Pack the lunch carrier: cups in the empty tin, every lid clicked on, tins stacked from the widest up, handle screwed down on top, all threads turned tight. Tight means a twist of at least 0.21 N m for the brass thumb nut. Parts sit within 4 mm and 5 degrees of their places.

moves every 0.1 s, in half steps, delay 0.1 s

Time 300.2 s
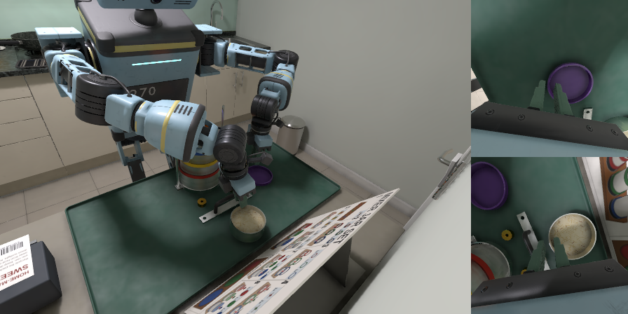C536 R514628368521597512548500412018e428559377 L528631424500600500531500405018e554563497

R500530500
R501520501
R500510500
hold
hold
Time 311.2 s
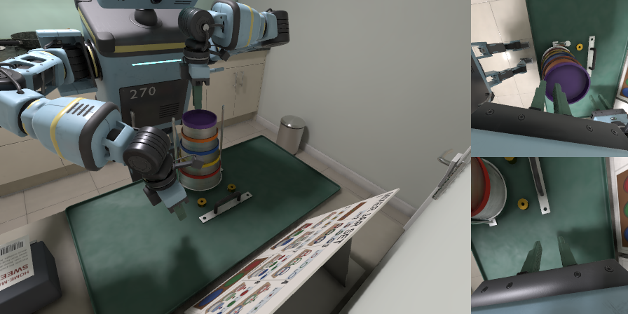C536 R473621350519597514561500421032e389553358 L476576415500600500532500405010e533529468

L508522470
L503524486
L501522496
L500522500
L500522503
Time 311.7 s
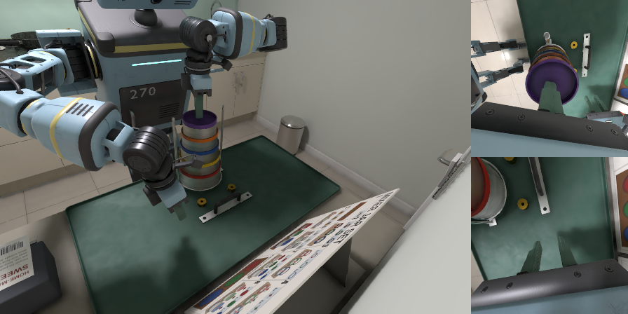C536 R473621350519597514561500421032e389553358 L478581409500600500532500405000e532532464

L503520503
L503524503
L503532503
hold
L504532504
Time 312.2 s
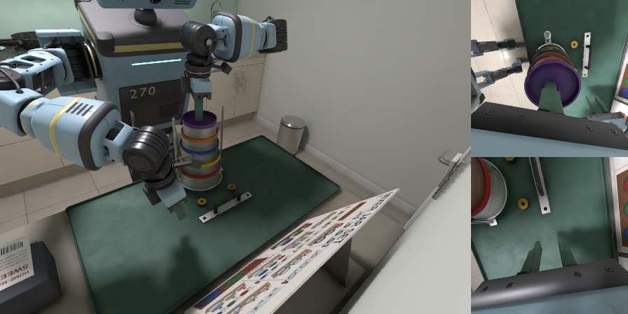C536 R473621350519597514561500421032e389553358 L478583409500600499532499405000e533534465

hold
hold
R524498516 L503510503
R546498533 L503490503e496488501
R564496546 L501474501
R570494555 L500458500
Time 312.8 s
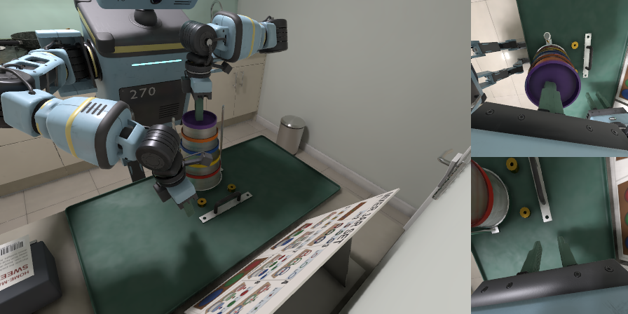C536 R480621355519597515561500421032e393553359 L478582409500600500532500405000e532533465

R571500559 L501446501
R573500558 L511434500500502500500
R573502555e570498532 L542442506500510500500
R568506554500498500500 L575462514500516500540
R554514542 L594482520500520500500e543508553
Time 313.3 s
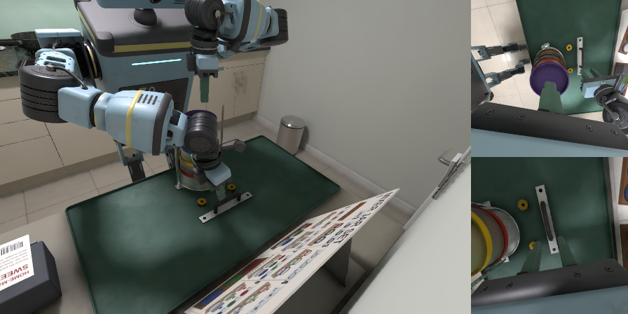C536 R499620370519597514561500421032e411553366 L484568410500600500527500404000e532527468

R536520529 L600496520500524500500e544516554
R515516513 L599510519500524500500e542522552
L596522519501524499500
L590542519501526499500
L580556517500526500500
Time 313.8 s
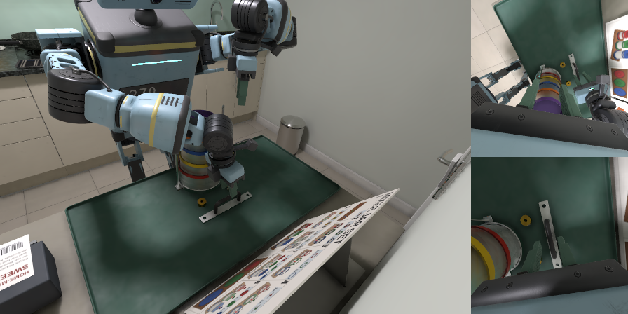C536 R505623375519597515562500421032e420555370 L511569415500600500506500400040e543533481

L568574515500524500500
L556584512500524500500
L548590509501522499500e519542529
L545592509500522497500
L545592509499522499500
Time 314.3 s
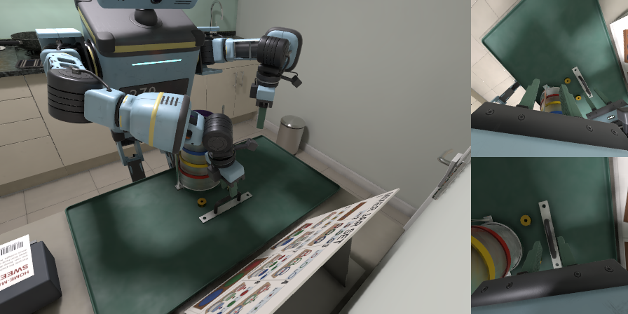C536 R506623375519597515562500421032e420555370 L527590418500600500484500401040e551545491

L544594511500520500500
L544592511500520500500
L539588509500520500500e507538516
L530576508500514500500e504528510
L517558503500508500500
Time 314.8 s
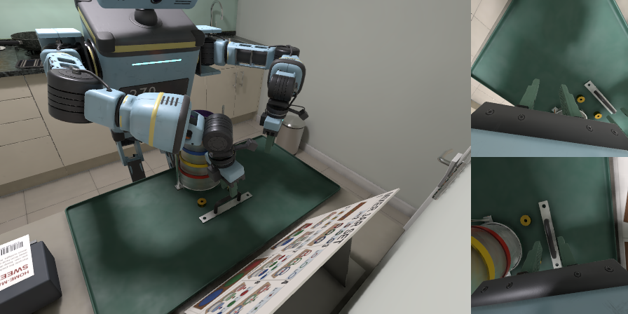C536 R506623375519597515562500422032e420555370 L539615421500600500465500406040e554557496

L507532502
hold
hold
hold
R500516500
R500532500501500499500
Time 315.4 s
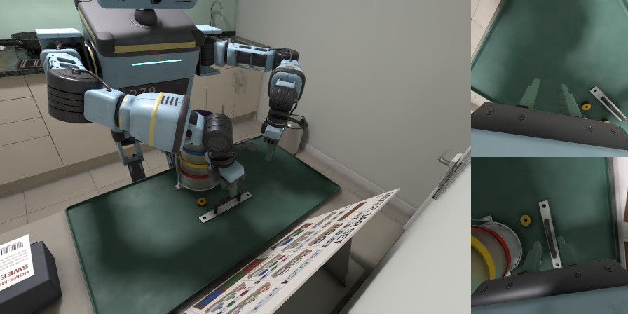C536 R505623375519597515562500421032e420555370 L540621421500600500463500407040e554561497

R500536500
R500530500
R501524501
R500522500
R500516500
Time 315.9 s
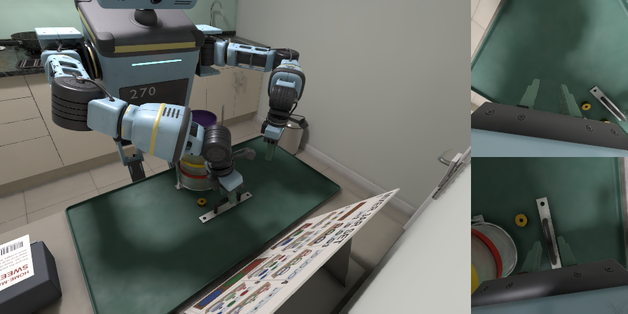C536 R506631375519597515562500422032e420560370 L540621421500600500463500407040e554561497

R500508500
hold
hold
R500500500500500500468
hold
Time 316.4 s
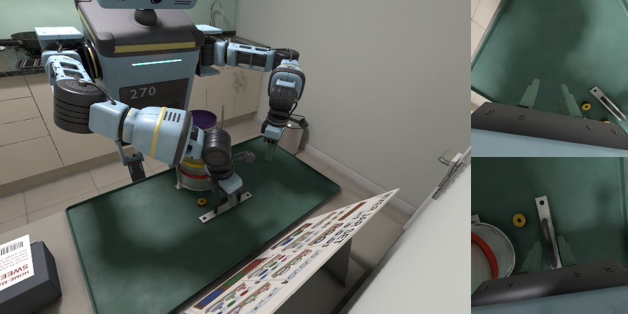C536 R506633375519597515562500422032e420561370 L540621421500600500463500407040e554561497

hold
hold
hold
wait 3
R500468500
R500434500
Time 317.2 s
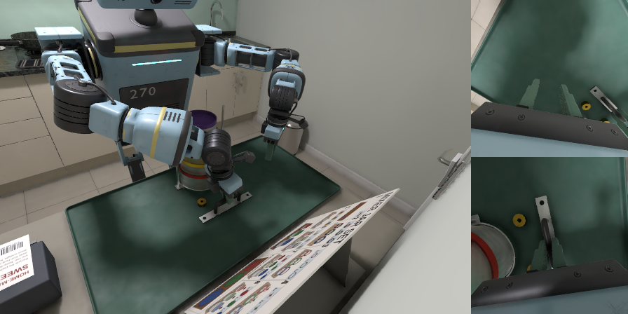C536 R505633376519597515562500422011e420561370 L540621421500600500463500407040e554561497

R497406503
R491400511
R486396517e480434497
R480400525
R477402531 L500500500
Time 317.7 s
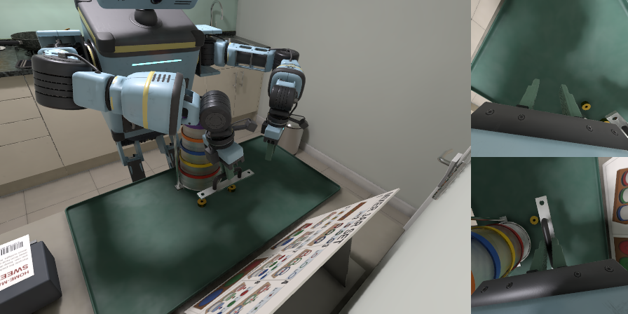C536 R503608378520597515562500421011e417548369 L540621421500600500463500407040e554561497

R475402532
R474404531
R474404531
R474404534
R474404536499500501500
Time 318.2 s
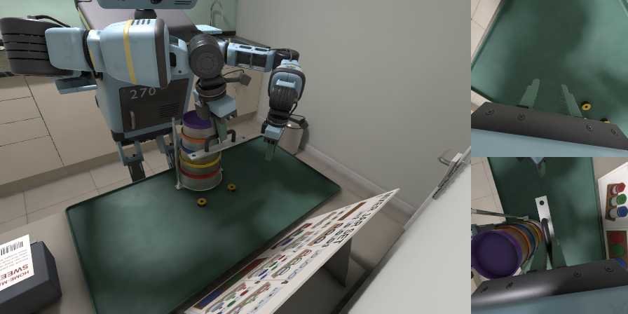C536 R497581387520597515562500422011e410533370 L540621421500600500463500407040e554561497

R468410542e476446515
R461420549e471448514
R451438561e464456509
R444458571e465464506
R439478578e460472502
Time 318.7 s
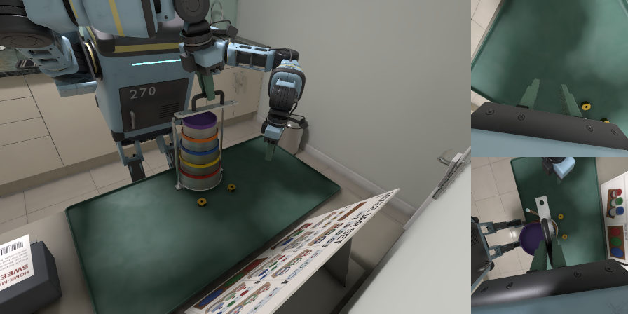C536 R486561401519597515562500422011e403520373 L540621421500600500463500407040e554561497

R441490580e465474504
R451492564
R464488546
R481492524
hold
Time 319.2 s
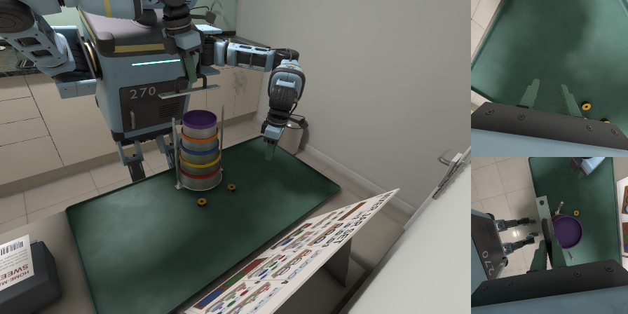C536 R473557417519597515562500422011e395513374 L540621421500600500463500407040e554561497

hold
R501498499
R503500497
R514512480
R526526464
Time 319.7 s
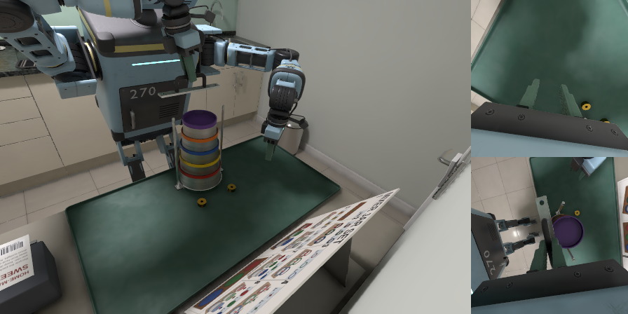C536 R474557417519597515562500422011e395513374 L540621421500600500463500407040e554561497

R530530459
R527528465
R520524472
R514520480
R509510489
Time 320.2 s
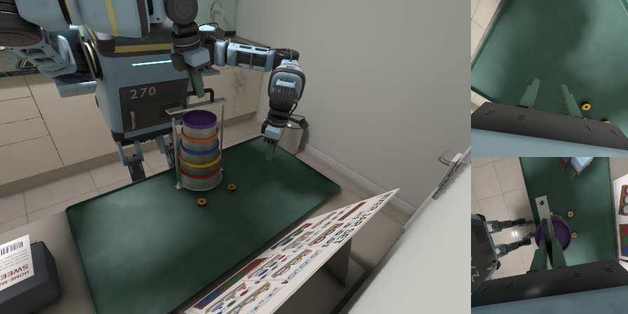C536 R480565408519597515562500422011e398519372 L540621421500600500463500407040e554561497

hold
hold
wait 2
R499502501
R497506503e497498500
R499512501e497498500
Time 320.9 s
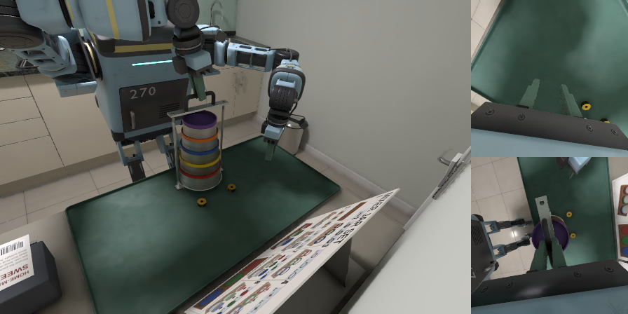C536 R481566407519597515562500422011e399520371 L540621421500600500463500407040e554561497

R500514500
R500516500
R499518499
R499520499
R500520500
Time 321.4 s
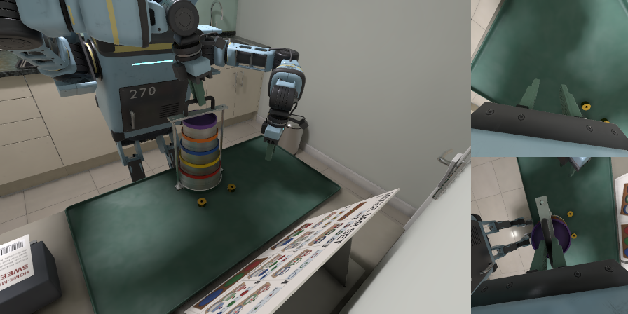C536 R481570407519597515562500422011e399521371 L540621421500600500463500407040e554561497

R500512500
hold
hold
R499502501500500500515
hold
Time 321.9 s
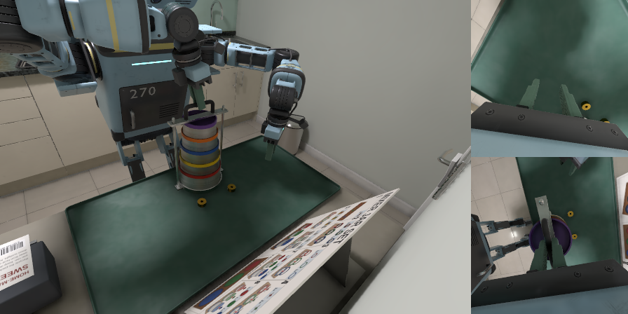C536 R481573407519597515562500422011e399522370 L540621421500600500463500407040e554560497

hold
hold
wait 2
R500484500 L478506483
R500468500 L454510464
R500464500 L436514448
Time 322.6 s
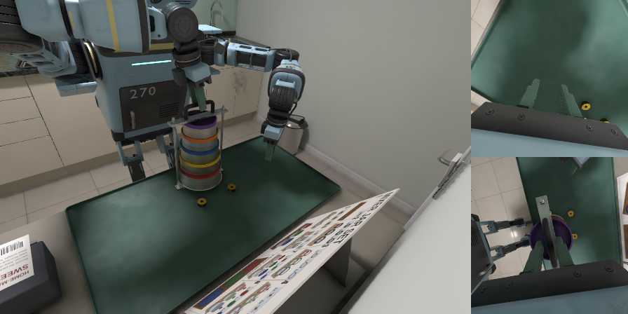C536 R481572407519597515562500422026e399521370 L538621420500600500464500407040e554561496

R501464499 L430516442
R499452496 L426520441e470506429
R497438489 L426520441
R487446460500498500500 L427520442499500499500
R476464429500496500514e468500490 L432524447
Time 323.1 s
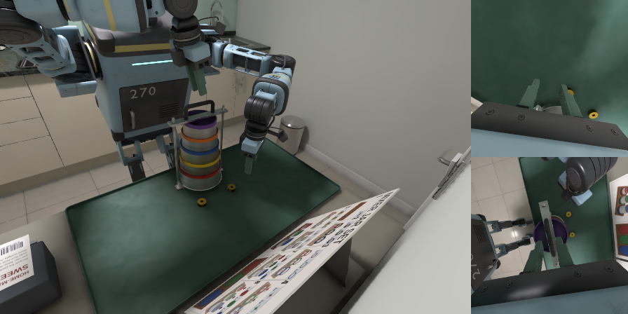C536 R480559406519597515562500422026e398517372 L520626405500600501463500407040e547563477

R472488408500494500500e459512481 L448528455
R469506405500494500500 L467528471
R472532413500494500500 L485518487
R477554425500492500500
R481574440499492501500
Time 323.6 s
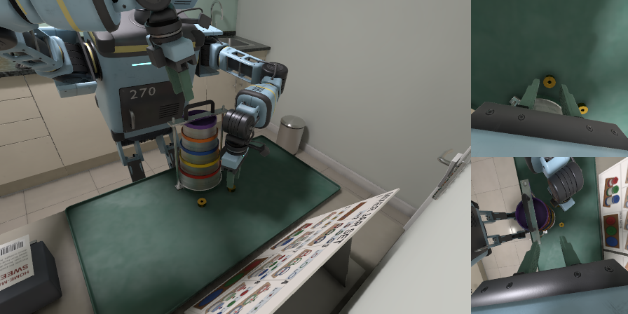C536 R473558384519597516566500425040e388522367 L507632395500600500464501407040e539567466

R484586454499494501500
R488594464500494500500e481544480
R489598469e482542481
R491598473500496500500
R491594473500494500500
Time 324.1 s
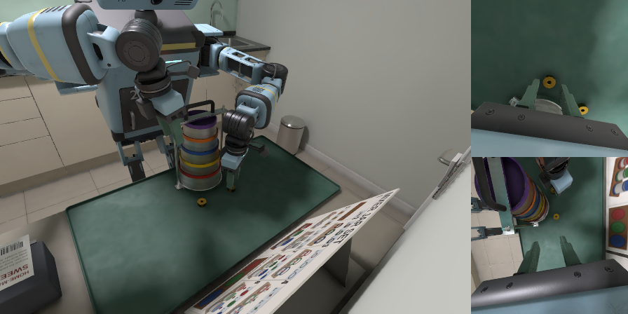C536 R469581372517597517570500429040e382534361 L508632395500600500464500407040e539568466

R489600472500494500500
R492596472500494500500
R491596473500494500500e494544491
R492594474e494538494
R493578481499498499500
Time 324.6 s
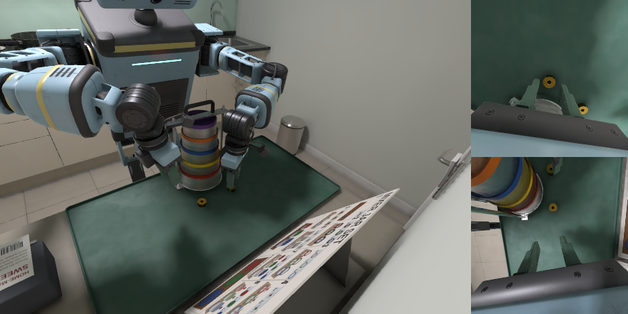C536 R466607364516597518574500433040e381548357 L508632395500600500464500407040e539567466

R497558489
R499532496500498500500
hold
hold
hold
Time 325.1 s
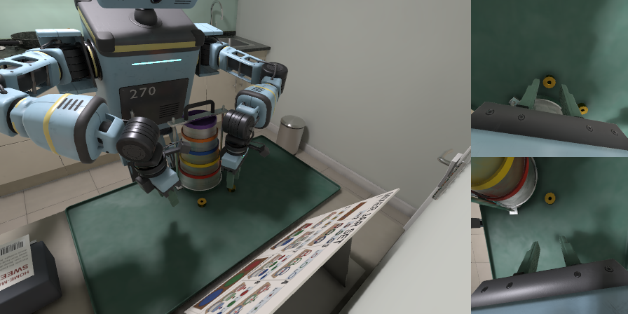C536 R465621361516597518575500434040e381554357 L508632395500600500464500407040e539567466

R500500500
L499508501
L496522501
L496534501
L500534500
L500526500
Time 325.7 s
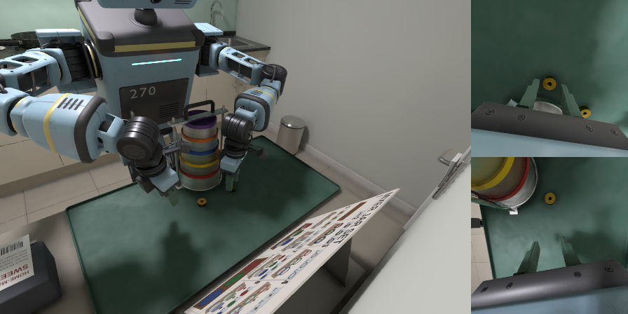C536 R465621361516597518575500434040e381554357 L507636395500600500464500407040e538570465

L500514500
L500506500
hold
hold
L500500500500502500460
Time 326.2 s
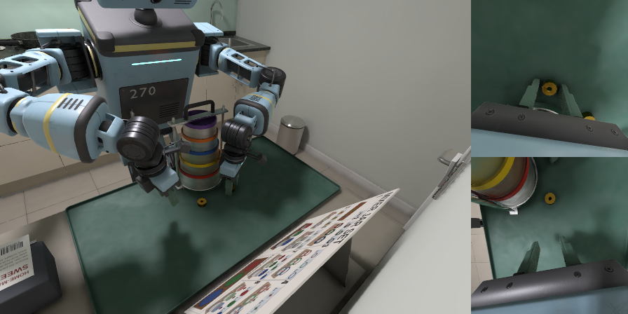C536 R465620361516597518575500434040e381554357 L507640395500600500464500407040e538572465

hold
L500500500500500500500
hold
hold
hold
L510468502e508476506
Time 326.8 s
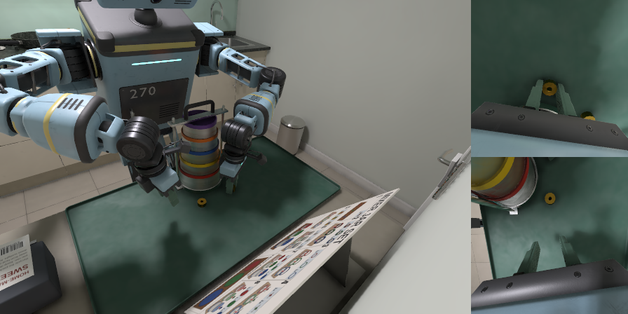C536 R465620361516597518575500434040e381554357 L507640395500600500463500407027e538572465

L521434505500498500500
L534412506500496500500
L541408508500494500500
L532400505500494500500
L516394502500494500500e506444509
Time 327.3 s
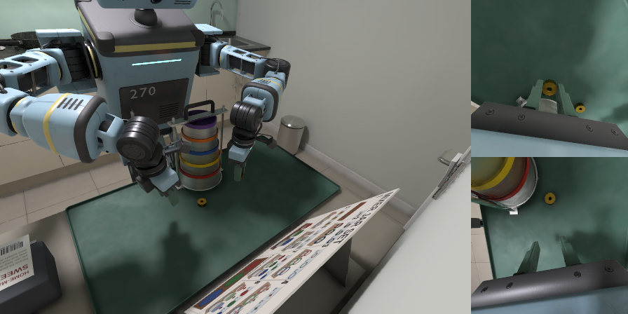C536 R465620361516597518575500434040e381554357 L514623397500600500466500406027e542563469

L504392499500496500500e499440501
L500390500500496500500e494444500
L500390500501494501500e490446498
L501390499500494500500e487446496
L500392497500494500500e483444494
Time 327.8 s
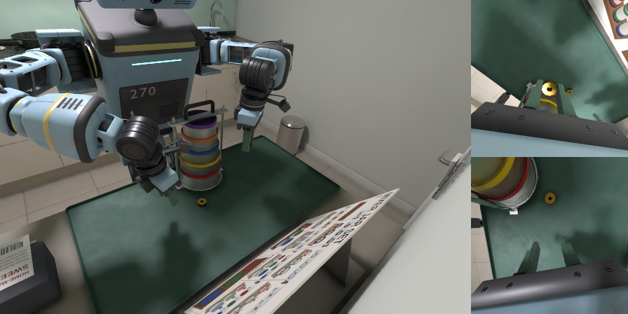C536 R465620361516597518575500434040e381553357 L516594397500600500470500405027e541548470

L499394501500494500500
L487396513500494500500
L471416528500494500500e488440514
L450448549500494500500e498448530
L432480568e511470537
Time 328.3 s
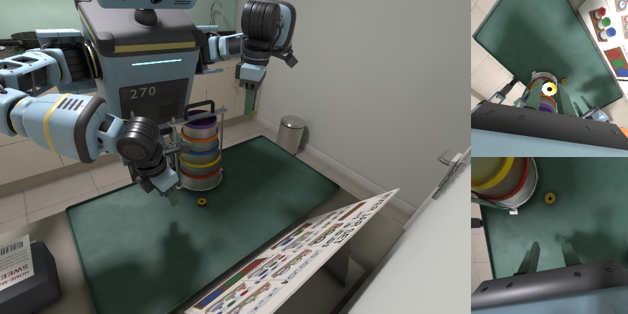C536 R465621361516597518575500434040e381554357 L513567400500600500475500403027e537533471

L424502576501496501500e515488533
L427508577501494501500e512492527
L438508563e510494521
L454514544501498501500e505498511
L477512522e501498504
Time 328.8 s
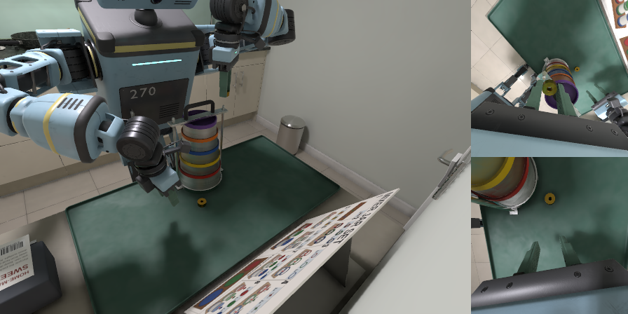C536 R465620361516597518575500434040e381554356 L495566419501600499479499402027e540528479

L493504507
hold
hold
L509510497
L518518496
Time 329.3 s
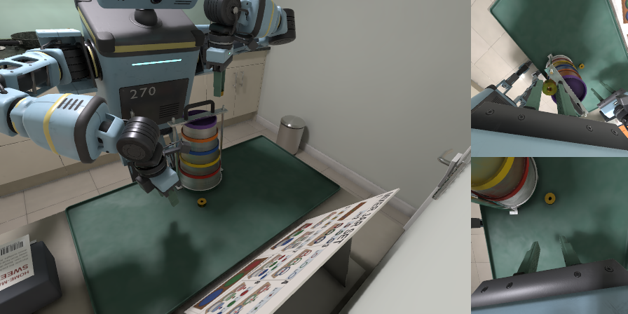C536 R465621361516597518575500434040e381554357 L492567421500600500480500402027e541528480

L521522496
L518518496
L510518499
L503518500
L500518500
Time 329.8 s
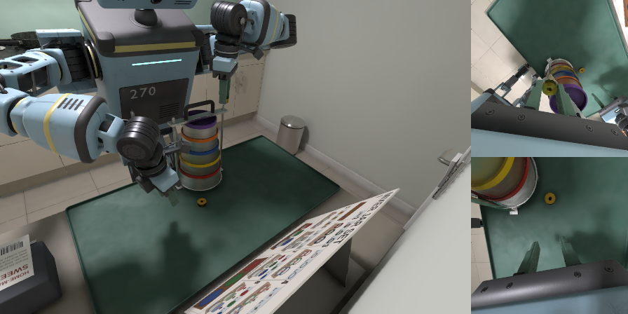C536 R465620361516597518575500434040e381554357 L496572421500600500480500402027e543531481

L500516500
L500518500
L500518500
L500514500
hold
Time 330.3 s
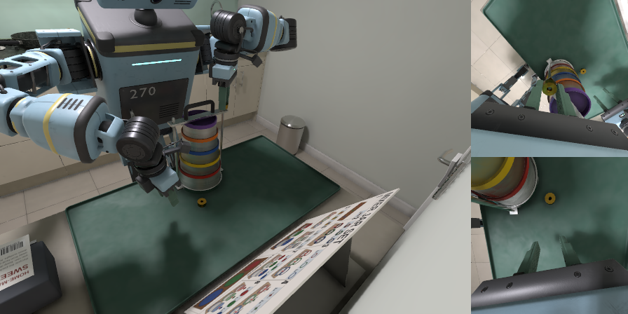C536 R465620361516597518575500434040e381554357 L496577420500600500480500402027e544534481

hold
hold
R518508516
R538516530
R553524543
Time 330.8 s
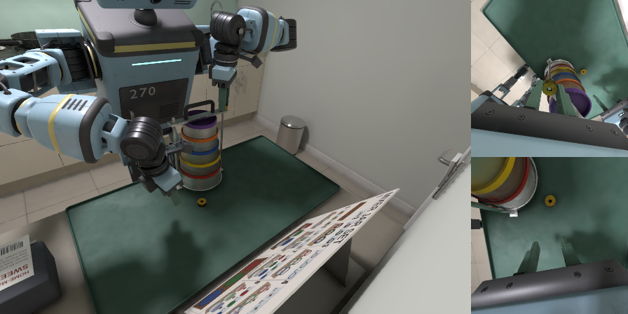C536 R468622363516597518575500434040e382554357 L496577420500600500480500402027e544534481

R560528548
R560532551e563512514
R556532543e559512515
R540532533e546514514
R527528522
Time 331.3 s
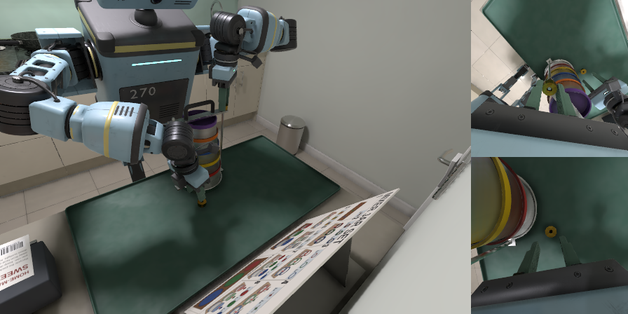C536 R483630375516597518575500434040e398557360 L496577420500600500480500402027e544534481

R513516510
hold
hold
hold
R500516497
R500530497
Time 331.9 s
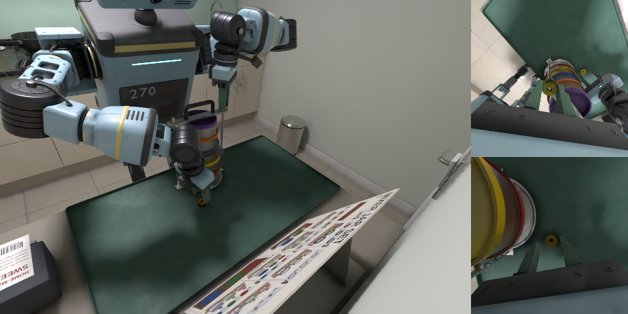C536 R485633377516597518575500434040e402559361 L496577420500600500480500402027e544534481

R499534499
R501528499
R500520500
R500508500
hold
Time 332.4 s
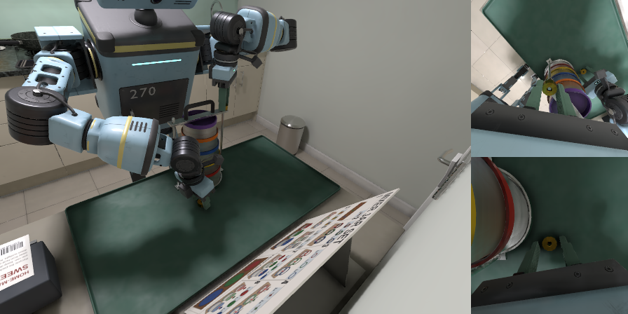C536 R485640377516597518575500434040e403564361 L496577420500600500480500402027e544534481

R501500501500500500460
hold
hold
hold
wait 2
R496470493
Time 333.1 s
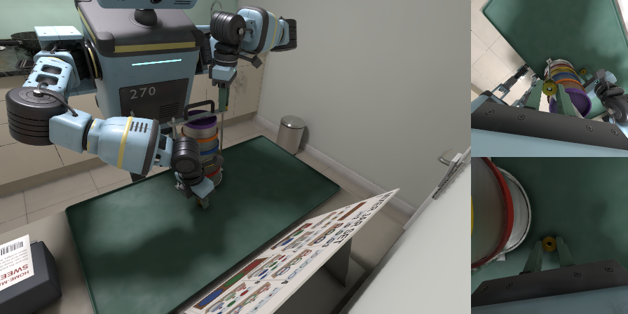C536 R485640377516597518575500434027e403564361 L496577420500600500480500402027e544534481

R490438484
R484418469
R478414463
R485404470
R492400486e484446501
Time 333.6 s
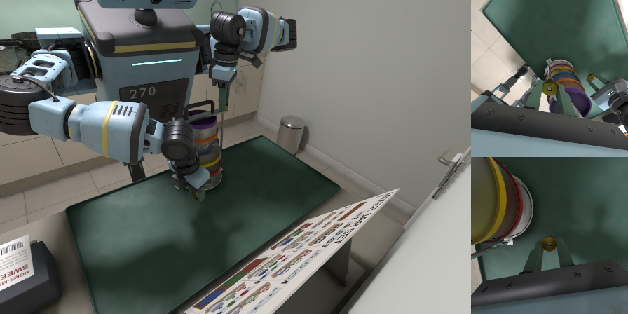C536 R482625371516597518575500434027e397556360 L496577420500600500480500402027e544534481

R497396494
R499396499
R500398500
R501396499
R503394500
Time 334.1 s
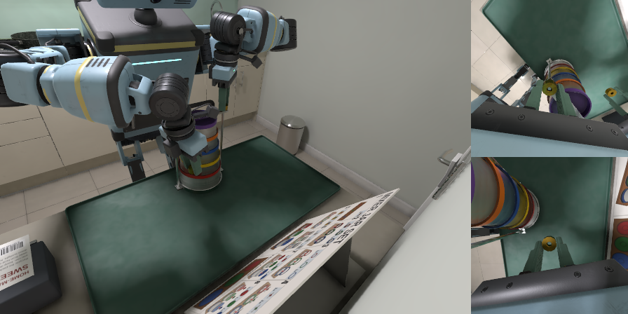C536 R481597369516597518575500434027e395543361 L496577420500600500480500402027e544534481

R500396503e504450516
R496398507e503450517
R487404515e494452517
R465434539
R444472563
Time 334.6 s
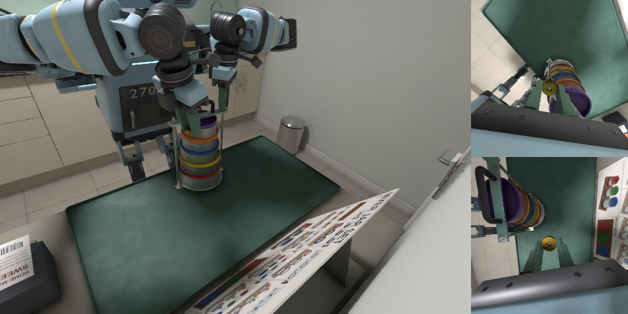C536 R480569371517597519575500434027e395530365 L496577420500600500480500402027e544534481

R432490574 L501498501500500500500
R432502574
R445510561
R461514546e466494499
R480512525e482494501
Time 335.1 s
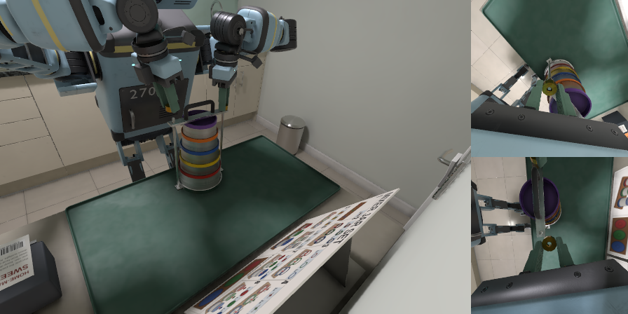C536 R464566388517597518575499434027e381527363 L496577420500600500480500402027e544534481

Re497500500
hold
hold
R513514510
R521528519
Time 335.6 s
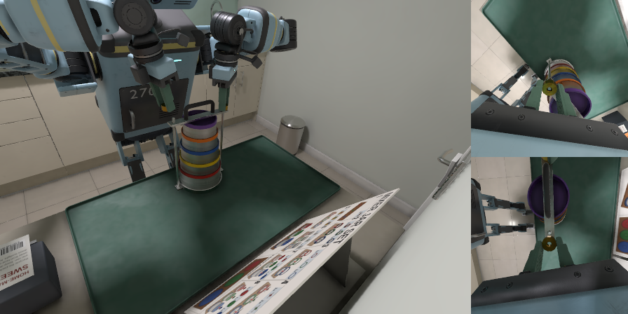C536 R461567391516597519575500434027e378527363 L496577420500600500479500402027e544534481

R515530516
R506522506
R500516500
R500516500
R500518500
